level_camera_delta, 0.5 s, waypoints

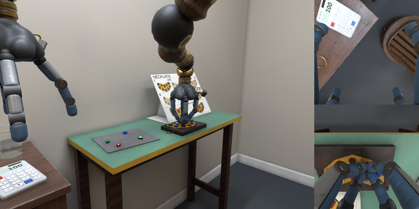R 130 268 946, 0 100 0, -100 0 2, 6, tips 0 -12 179, 13 0 180, 0 13 179, -13 0 180. L -282 101 380, 0 100 0, 78 0 63, 195, tips 0 110 179, 110 0 179, 0 -110 179, -110 0 179. Camera 323, 0 20 98, 100 0 0

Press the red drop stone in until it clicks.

R500505500500500500494t500508497i489500496m500490497r510500497 L500500500500500500500
